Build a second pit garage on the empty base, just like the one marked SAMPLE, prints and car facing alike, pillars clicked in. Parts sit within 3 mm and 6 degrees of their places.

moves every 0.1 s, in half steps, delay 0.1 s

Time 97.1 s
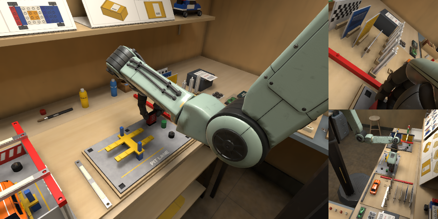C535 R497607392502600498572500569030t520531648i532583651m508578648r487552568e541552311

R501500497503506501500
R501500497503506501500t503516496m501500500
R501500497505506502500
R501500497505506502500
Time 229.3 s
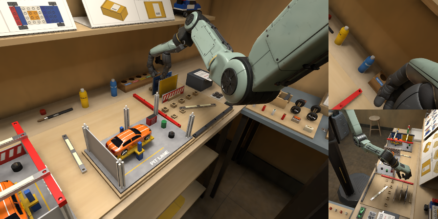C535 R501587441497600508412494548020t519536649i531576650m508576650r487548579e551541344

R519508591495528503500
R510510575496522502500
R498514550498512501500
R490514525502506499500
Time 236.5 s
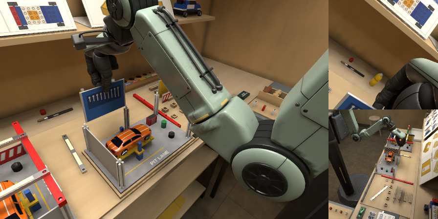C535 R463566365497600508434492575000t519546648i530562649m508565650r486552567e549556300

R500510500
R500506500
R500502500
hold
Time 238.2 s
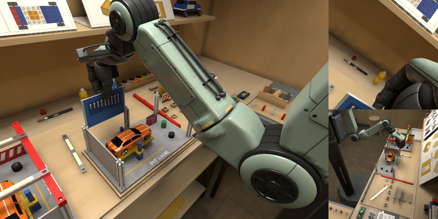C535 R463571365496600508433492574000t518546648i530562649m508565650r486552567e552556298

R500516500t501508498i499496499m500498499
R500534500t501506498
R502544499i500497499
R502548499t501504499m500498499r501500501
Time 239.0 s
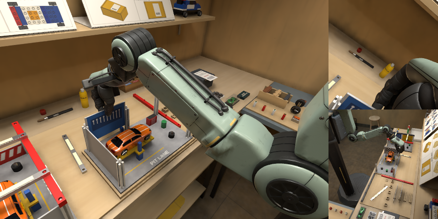C535 R463587365496600507433492574000t519545648i531562650m508565650r486551570e557557295

R500532500r500499502
R500524500
R500512500
hold
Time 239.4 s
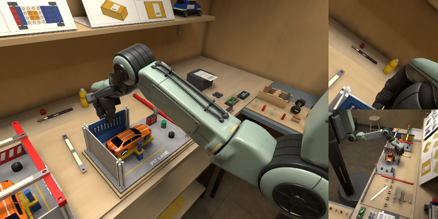C535 R463594365496600508433492574000t519545648i531563650m508566650r486550572e558557294

Rt501503499r500500501
hold
Rt500502499
Rt500501500i500499500m500499500
Rt500500501i500501500m500501500r500500499
R500498500t500499500
Ri500501500m500502500
Rt500499499i500501500
Rt500497500i500503500m500503500
Rt500495500i500508500m500506500r500499502
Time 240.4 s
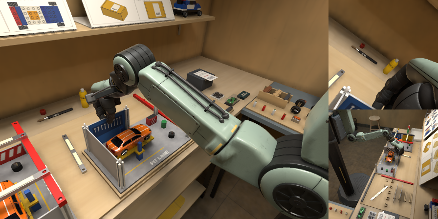C535 R463594365496600508433492574003t519543648i531564650m508567650r486550572e558557294

Rt501496500r500499505
Rt501499500r500499506
R500492500t501499500i500503500r500500505
R500472500t500497500i500504500m500503499
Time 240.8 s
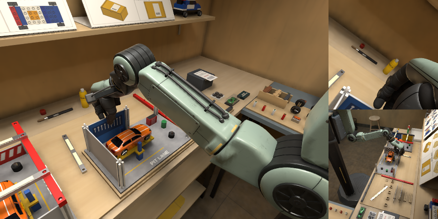C535 R463593365496600508433492574014t519539648i531572650m508573650r486549576e558557294

R509456514r500500502
R523452542m500502500
R537462569499498498500
R546480587
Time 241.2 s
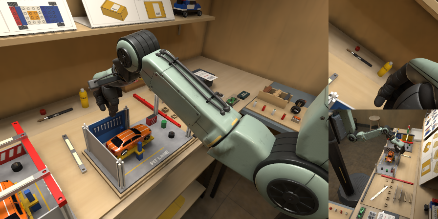C535 R466585369496600508433491574020t519536648i531575650m508576649r486548579e557557296

R550496594498498501500
R551502596498496501500
R551504596
R550504594499498498500
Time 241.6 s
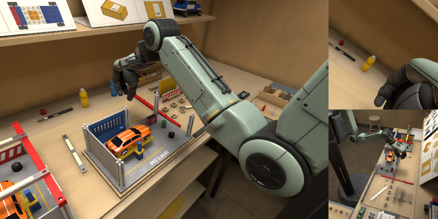C535 R476583389496600506431493572020t519536648i531576650m508576650r486548580e553556303

R550504594
R551504596502498499500
R552504595502498499500
R552502595500498500500
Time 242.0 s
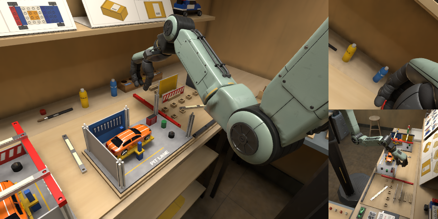C535 R487584410496600505430494571020t519536648i531576650m508576650r486548580e551553315

R551502593500498500500
R550504594499498498500
R550504594499498498500
R551502593500498500500
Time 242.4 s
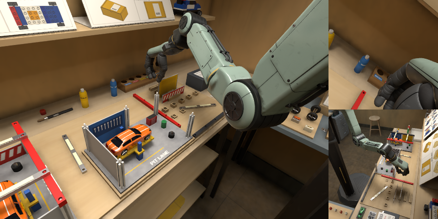C535 R499585431496600504428495570020t519536648i531576650m508576650r486548580e551548331

R551506591502498499500
R545510585502498499500
R537516567502498499500
R521524539
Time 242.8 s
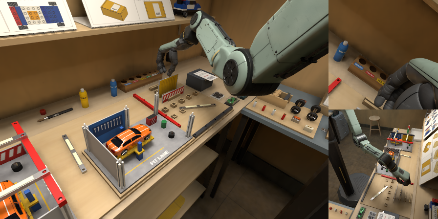C535 R509587451497600503427496568020t519536648i531576650m508576650r486548580e553538348

R508524516
R502514504
hold
R499500498500500500500
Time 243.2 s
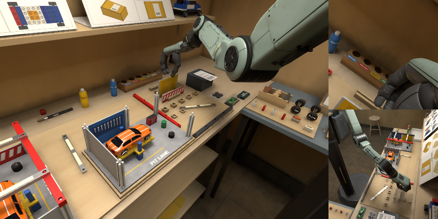C535 R512591457497600503427495568020t519536648i531576650m508576650r486548580e554535353

hold
hold
R499512498
R498524496t500501500i500499500m500498500
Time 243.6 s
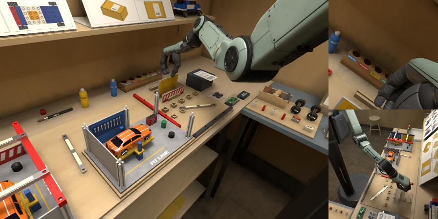C535 R512591457497600503426495568020t519536648i531576650m508576650r486548580e554535353

R501528497t500504500i500496500m500495500
R500522500m500495500
R500512500t500504500i500495500m500495500
Rt500503500i500495500m500495500
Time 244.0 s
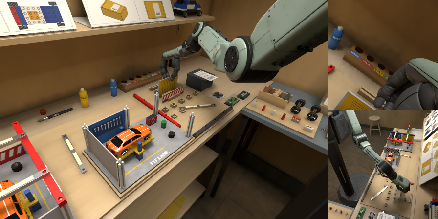C535 R512597457497600503427496568014t519539648i531573650m508572650r486548580e554535353

Rt500503500i500495500m500495500
Rt500503500i500495500m500494500
Rt500503500i500495500m500495500
Rt500504501i500495500
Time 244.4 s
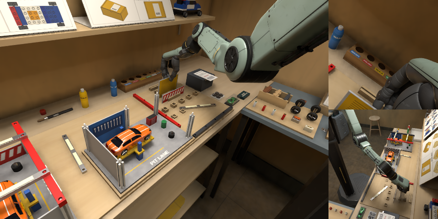C535 R512597456497600503426495568005t519542648i531568650m508566650r486548580e554535353

R500490500t501500500i500499500m500499499
R500478500t501504498i499499499m500497498r500500499
R500472500t501509496i499497498m499495497r500500496
R500474500t501511496i499496498
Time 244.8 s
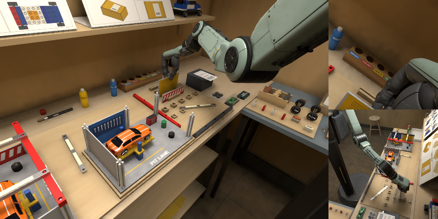C535 R512595457497600503426495568001t520543649i531564650m508563650r486548579e554535353

Rr500500496
R500496500m500495498r500500497
Rr500500497
R500498500r500501497
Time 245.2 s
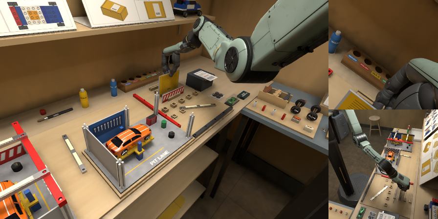C535 R512592456497600503427495568000t520545648i531564649m508563650r486549575e554535353

R499496498r500501497
R498482492
R495466485500498500500t500509498r500501497
R487454464
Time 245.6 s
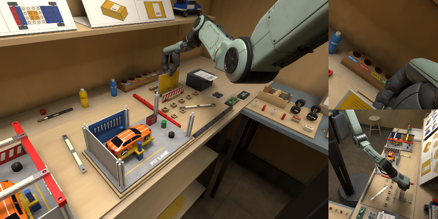C535 R512590456497600503427495568000t520545648i531564649m509563650r486550571e554535352

R478450440
R470456424500498500500t500509497r500501498
R468462415
R465466410498498501500
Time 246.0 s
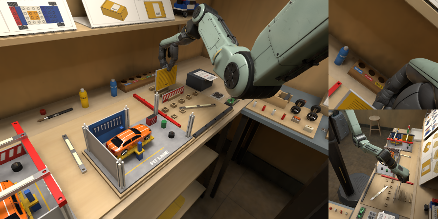C535 R508580445496600504426495567000t520545648i531564649m509563650r486551568e553542343

R465468410498498501500
R465470410498498501500
R465468410498496501500
R465468410
